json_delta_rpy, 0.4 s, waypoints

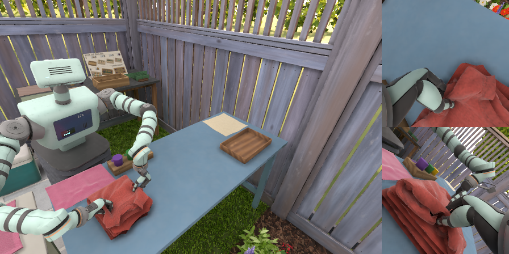R 582 -156 63, -1 34 -94, -3 94 34, 3, tips 16 37 105, 19 53 106, 3 52 105. L 604 -4 62, -10 -63 -77, -13 -76 64, 4, tips 7 -21 104, 17 -36 103, 3 -39 105. Base. Camera 1108 -353 775, -47 70 -53, 82 58 4

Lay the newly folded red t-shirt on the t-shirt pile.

{"right": {"position": {"x": -0.2, "y": -3.9, "z": 0.0}, "grip": 0.17, "thumb": {"thumb_x": -3.1, "thumb_y": -11.9, "thumb_z": -0.5}, "index": {"index_x": -1.5, "index_y": 4.8, "index_z": -0.5}, "middle": {"middle_x": 0.3, "middle_y": 7.3, "middle_z": 0.4}}, "left": {"position": {"x": 0.8, "y": 4.5, "z": 0.7}, "rotation": {"roll": 0.5, "pitch": 0.3, "yaw": -0.5}, "grip": 0.15, "thumb": {"thumb_x": 5.5, "thumb_y": -1.1, "thumb_z": -0.5}, "index": {"index_x": 1.0, "index_y": -20.4, "index_z": 2.2}, "middle": {"middle_x": -0.2, "middle_y": -15.5, "middle_z": 0.3}}, "base": {"forward": 0.0, "left": -0.1, "turn_left": 0.0}}
